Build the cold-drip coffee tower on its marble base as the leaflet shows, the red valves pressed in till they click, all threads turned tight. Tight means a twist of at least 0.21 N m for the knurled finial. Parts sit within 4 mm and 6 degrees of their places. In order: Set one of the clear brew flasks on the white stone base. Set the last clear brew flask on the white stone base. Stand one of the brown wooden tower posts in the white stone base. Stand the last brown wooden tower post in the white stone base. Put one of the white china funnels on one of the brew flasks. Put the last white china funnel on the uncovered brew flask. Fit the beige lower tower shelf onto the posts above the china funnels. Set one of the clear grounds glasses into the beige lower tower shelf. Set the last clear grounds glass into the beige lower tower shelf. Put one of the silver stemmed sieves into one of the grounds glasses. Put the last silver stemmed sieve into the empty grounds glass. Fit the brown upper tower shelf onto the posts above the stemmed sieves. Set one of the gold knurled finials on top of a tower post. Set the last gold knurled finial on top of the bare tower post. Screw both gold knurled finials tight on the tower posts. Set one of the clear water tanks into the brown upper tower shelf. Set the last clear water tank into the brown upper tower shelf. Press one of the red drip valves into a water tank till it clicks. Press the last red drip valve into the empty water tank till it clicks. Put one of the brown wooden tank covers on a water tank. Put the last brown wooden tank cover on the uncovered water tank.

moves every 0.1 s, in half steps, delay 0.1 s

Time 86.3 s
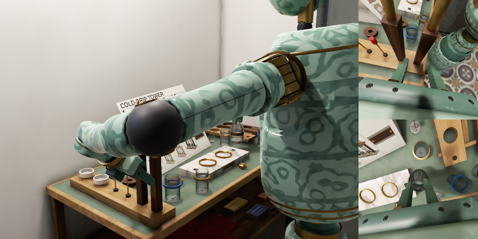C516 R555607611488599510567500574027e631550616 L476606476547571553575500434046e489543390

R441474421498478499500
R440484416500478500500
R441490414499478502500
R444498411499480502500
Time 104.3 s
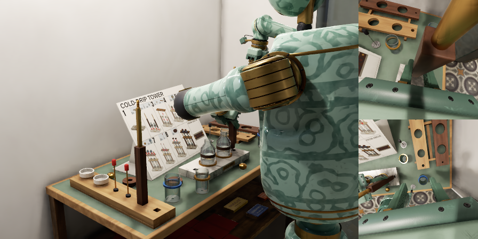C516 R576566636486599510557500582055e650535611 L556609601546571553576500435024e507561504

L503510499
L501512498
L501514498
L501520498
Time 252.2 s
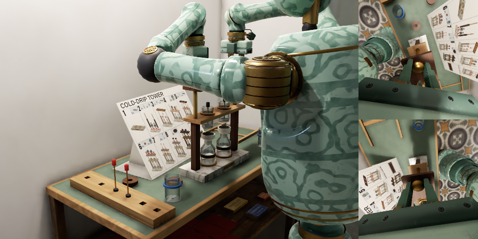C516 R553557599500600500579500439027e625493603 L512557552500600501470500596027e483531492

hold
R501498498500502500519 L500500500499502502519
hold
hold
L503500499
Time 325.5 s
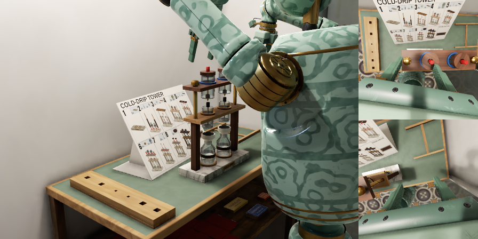C516 R583549632487598511565500576071e655523608 L516537556481595526579499561073e496483475

L436520415492488494500e464506422
L436524415491486495500e468510423
L436524415491486495500
L437526417492488494500
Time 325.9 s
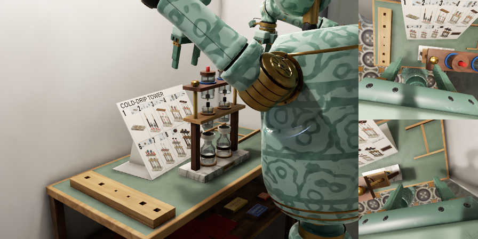C516 R583549632487598511565500576071e655523608 L502540538483597520574499568073e487485459

L441528419494488495500
L446528427494488495500
L455526440495490497500
L471524460495494497500
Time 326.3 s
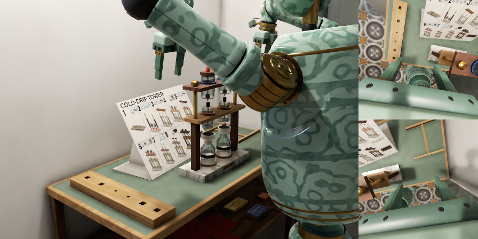C516 R583549631487598511565500576071e655523608 L488546521486598514567499574073e480492440

L485518476
L494510490498498499500
hold
hold
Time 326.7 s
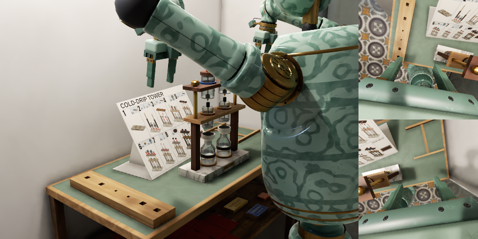C516 R583549632487598511565500576071e655523608 L485550516487598512565499576073e479494438

hold
hold
hold
hold
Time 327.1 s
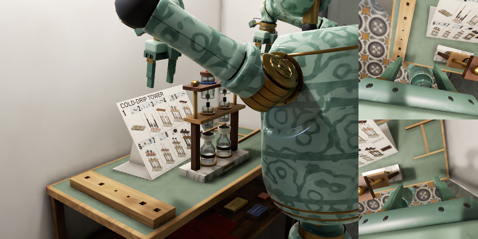C516 R583549632487598511565500576071e655523608 L485550516487598512565500576073e479494438

hold
hold
hold
hold
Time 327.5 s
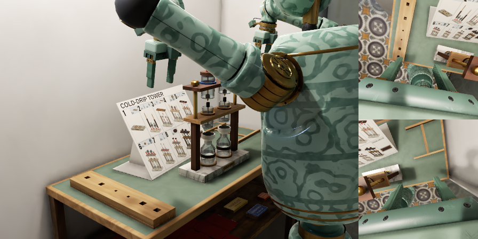C516 R583549632487598511565500576071e655523608 L485550516487598512565500576073e479494438

done
